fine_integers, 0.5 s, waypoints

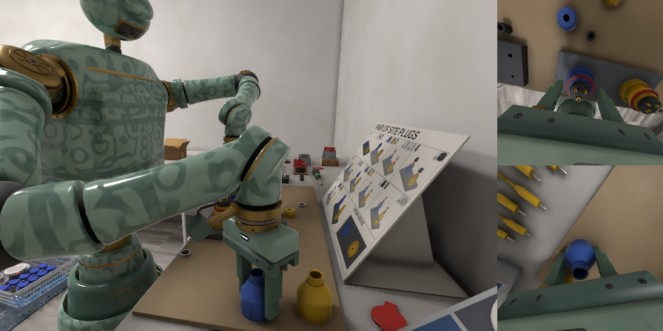R 524 -301 30, 0 0 -100, -77 64 0, 49. L 402 63 79, 0 0 -100, 0 -100 0, 63. Camera 572 -614 303, -19 96 -22, 98 19 -1
52404,-30108,3015,-13367,28368,3,4868,40224,6277,7886,31394,11,-51,6264

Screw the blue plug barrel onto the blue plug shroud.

50192,-23472,9966,-15949,27058,-87,3871,41718,11083,12309,31407,18,21,5050
